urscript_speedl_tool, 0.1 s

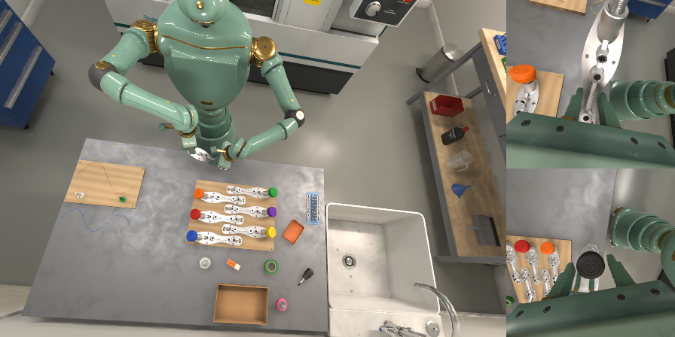R -127 911 426, 0 100 1, -24 -1 97, 59. L -40 1033 414, -58 81 9, 15 0 99, 27. Base. Camera 1151, 13 93 34, 99 -14 0

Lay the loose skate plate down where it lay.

speedl(in_tool([0.003, -0.002, -0.006, -0.01, -0.02, 2.05]), a=5) # right
rq_move(118) # right
speedl(in_tool([0.000, 0.000, 0.000, 0.00, 0.00, 0.00]), a=5) # left
rq_move(254) # left
set_base([0.000, 0.000, 0.00])
